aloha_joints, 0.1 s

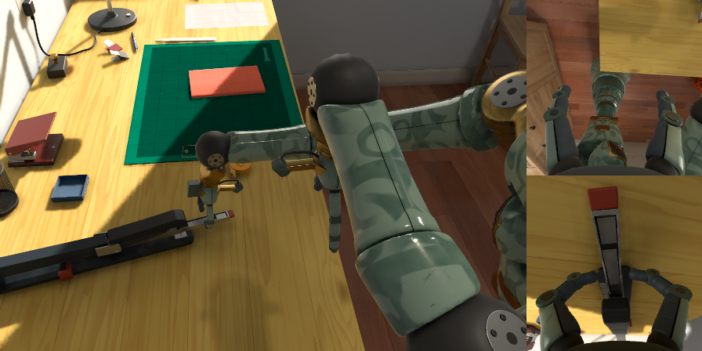R joints 55 33 -35 54 49 -80 -100, 523 -299 38, 18 5 -98, -23 97 1, 28, tips 0 -20 84, 0 18 85. L joints 109 14 -77 95 -75 105 -5, 357 -32 325, 0 0 -100, 0 -100 0, 83, tips 0 50 96, 0 -49 97. Torso joints 335. Camera 473 350 740, -8 -74 -67, -100 9 1
[1.900, 0.236, -1.335, 1.659, -1.315, 1.833, -0.087, 1.00, 0.000, 0.050, 0.096, 0.000, -0.049, 0.097, 0.964, 0.581, -0.617, 0.937, 0.858, -1.398, -1.744, 0.33, 0.000, -0.020, 0.084, 0.000, 0.018, 0.085, 0.335]

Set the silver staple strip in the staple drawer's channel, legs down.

[1.900, 0.236, -1.335, 1.660, -1.314, 1.833, -0.086, 1.00, 0.000, 0.050, 0.096, 0.000, -0.049, 0.097, 0.935, 0.649, -0.593, 1.092, 0.883, -1.482, -1.688, 0.57, 0.000, -0.030, 0.085, 0.000, 0.028, 0.086, 0.335]
